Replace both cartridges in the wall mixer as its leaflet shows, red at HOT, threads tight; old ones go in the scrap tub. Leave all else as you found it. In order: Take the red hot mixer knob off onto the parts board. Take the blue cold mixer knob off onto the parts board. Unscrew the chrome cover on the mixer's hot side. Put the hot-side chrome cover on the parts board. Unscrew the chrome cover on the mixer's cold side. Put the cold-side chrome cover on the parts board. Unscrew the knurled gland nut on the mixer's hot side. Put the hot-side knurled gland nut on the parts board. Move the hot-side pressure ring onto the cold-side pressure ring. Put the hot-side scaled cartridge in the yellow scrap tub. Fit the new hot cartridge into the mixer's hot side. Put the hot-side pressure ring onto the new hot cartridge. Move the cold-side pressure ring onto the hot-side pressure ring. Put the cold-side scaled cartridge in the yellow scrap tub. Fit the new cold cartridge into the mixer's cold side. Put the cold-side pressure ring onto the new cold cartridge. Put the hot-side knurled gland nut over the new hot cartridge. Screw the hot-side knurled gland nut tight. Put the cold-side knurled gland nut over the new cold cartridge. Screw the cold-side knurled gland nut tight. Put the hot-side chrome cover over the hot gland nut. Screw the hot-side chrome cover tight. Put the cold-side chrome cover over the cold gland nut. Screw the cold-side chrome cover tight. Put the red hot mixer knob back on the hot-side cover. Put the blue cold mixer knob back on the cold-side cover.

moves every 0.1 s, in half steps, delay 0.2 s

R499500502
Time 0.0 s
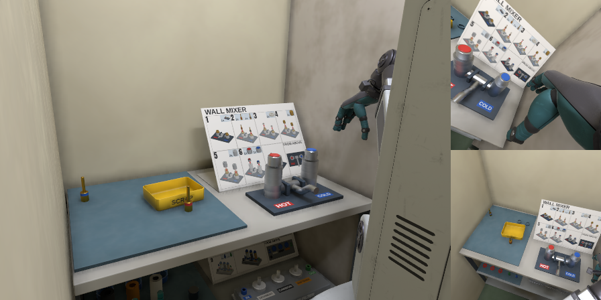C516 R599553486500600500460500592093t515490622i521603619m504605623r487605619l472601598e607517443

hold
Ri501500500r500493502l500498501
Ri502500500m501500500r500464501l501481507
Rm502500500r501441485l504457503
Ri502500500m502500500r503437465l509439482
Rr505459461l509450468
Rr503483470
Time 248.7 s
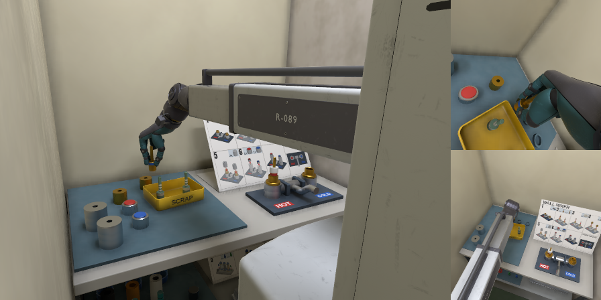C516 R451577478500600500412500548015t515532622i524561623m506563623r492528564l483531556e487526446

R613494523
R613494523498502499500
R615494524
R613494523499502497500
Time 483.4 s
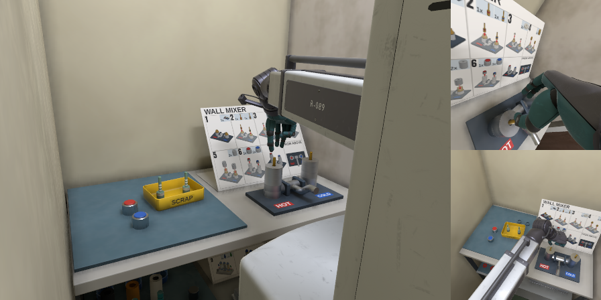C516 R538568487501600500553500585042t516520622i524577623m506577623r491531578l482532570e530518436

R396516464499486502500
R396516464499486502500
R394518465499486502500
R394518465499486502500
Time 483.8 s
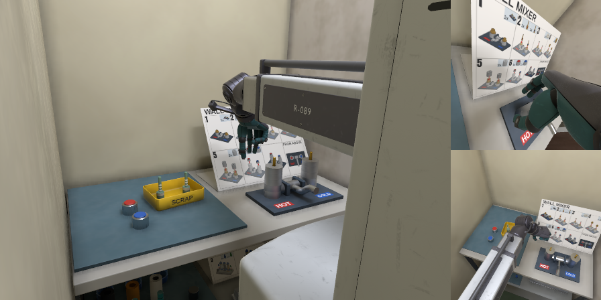C516 R518570480501600500546500589049t515516622i524580623m506580623r491531578l482532570e518520431

R394516465499486502500
R394516465499486502500
R394516465499486502500
R396516464499486502500
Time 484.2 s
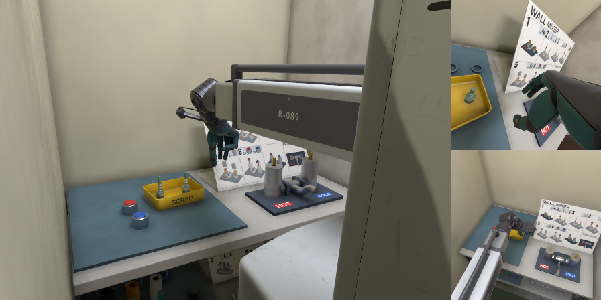C516 R493574472501600500535500594049t515516622i524580623m506580623r491531578l482532570e498524423

R396516464499486502500
R396516466499486502500
R396516466499486502500
R396516466499486502500
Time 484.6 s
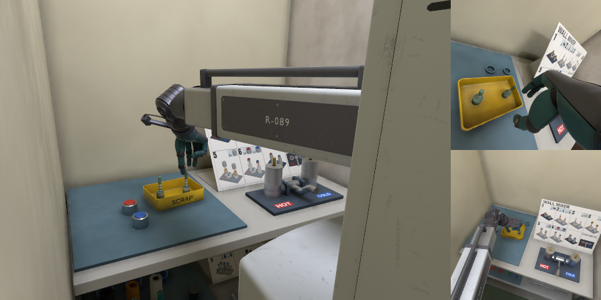C516 R471578464501600500526500597049t515516622i524580623m506580623r491531578l482532570e481527417

R397518465499486502500
R401520467499488502500
R408524469499488502500
R435526479499488502500
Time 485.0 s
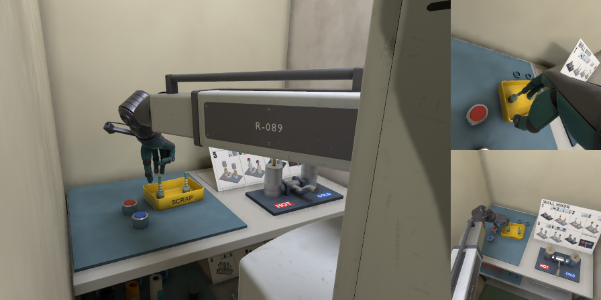C516 R448582456501600500516500599049t515516622i524580623m506580623r491531578l482532570e464530411

R462524488499490502500
R484516495
hold
hold
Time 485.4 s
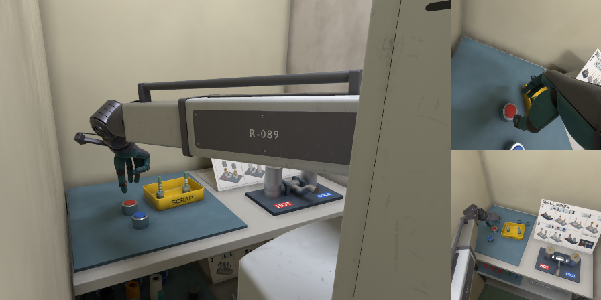C516 R436586452500600500509500600049t515516622i524580623m506580623r491531578l482532570e457533409

R502498504500500500500
R503502502
R504512498500498500500
R506524494
R505534496
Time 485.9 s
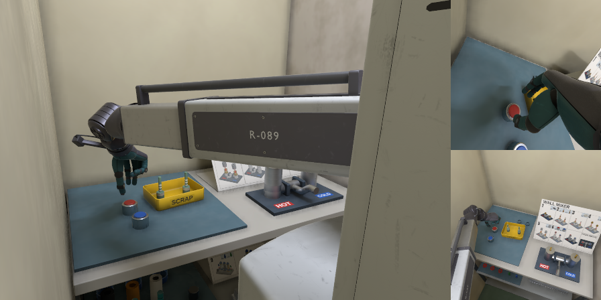C516 R436587452500600500508500600049t515516622i524580623m506580623r491531578l482532570e457535409

R503542499t500501500i500498500m500498500
R501544503t500500499i500499500m500499500
R501540503t500505499i500497500m500498500r500500499l501500499
R503532502t500500499i500499500r499500500l501500500
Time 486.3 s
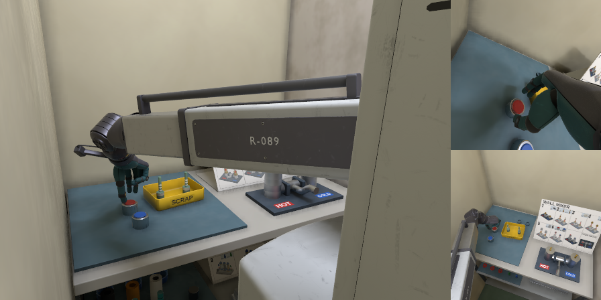C516 R436595451500600500508500600048t515516622i524579623m506579623r491531578l482532570e457542408

R502522501t500503500i500497500m500497500r499500500
Rt500502500r500500499
Rt500508499i499495500m500495499r501499496l501500497
Rt500499500i500499500m500499500r501500500l500501501
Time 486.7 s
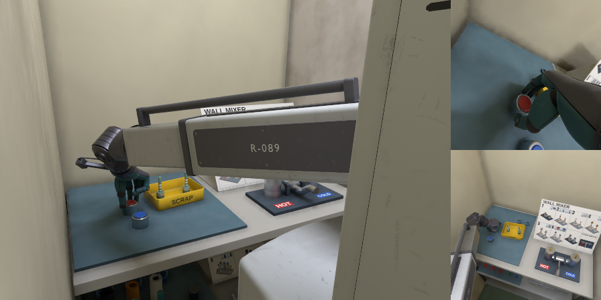C516 R436601451500600500508500600044t515518621i524577623m506577623r491531578l482532570e457546408

Rt500501500i500497500m500497500
Ri500499500m500499500
Rt500506499i500496499m500497499r500500498l501500499
Rt501511498i499495499m500495499r500499496l501499496
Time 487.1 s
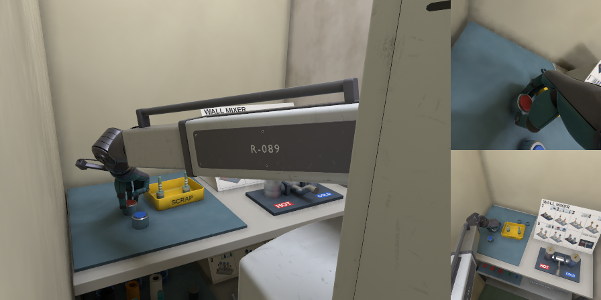C516 R436601451500600500508500600038t515520622i524573623m506574623r492531578l482533571e457546408

Rt500507499i500497500m500497499l502499496
Rt500507499i500497500m500497499r500499496l502499496
R502492501i500496500m500496499r500499496l502500496
R502474501t501509498i499494499m500495499r500499496l501499496
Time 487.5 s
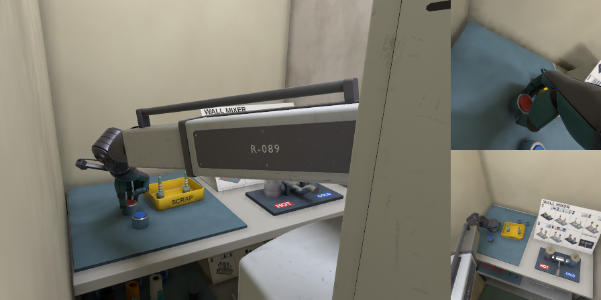C516 R436601451500600500508500600035t515522621i524572623m506573622r492531575l483532567e457546408

R509452505m500494499r500499496l501499496
R519434507t501510498r500499496l500499496
R541430514r500499496
R571436523t501511498r500499496l500500497
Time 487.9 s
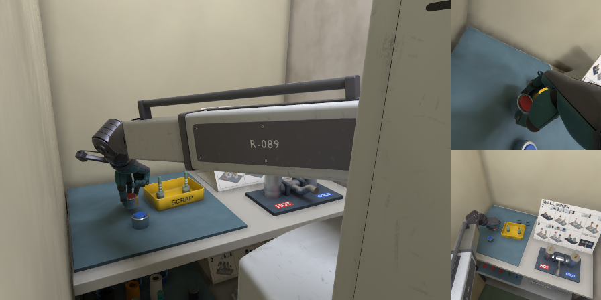C516 R438592452500600500508500600035t515522622i523571623m506573622r492529570l484530561e459538408

R593450529r500499496
R602464533t501513497i500494499m500494498r500500496l501501498
R606472535
R607474536i499493499r499500497
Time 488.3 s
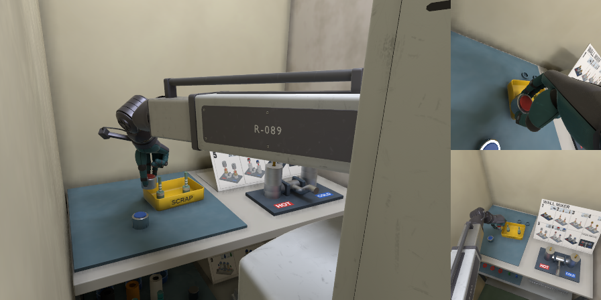C516 R453582456500600500508500600034t515523622i523572623m506573623r492528567l483530558e470530411

R608476534t501513497r499500497
R607478533501500498500
R606476535
R607476536
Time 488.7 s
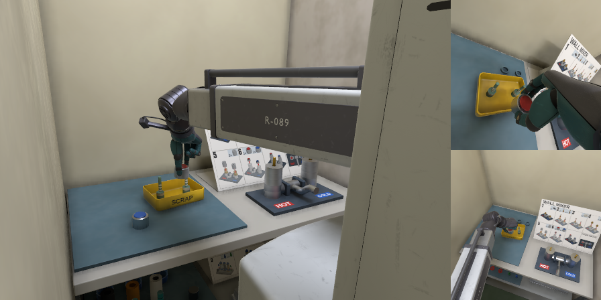C516 R475577462500600499507501600034t515523622i524571623m507572622r492528565l483531557e490526415

R608476534
R607476533
R606476535
R607476536
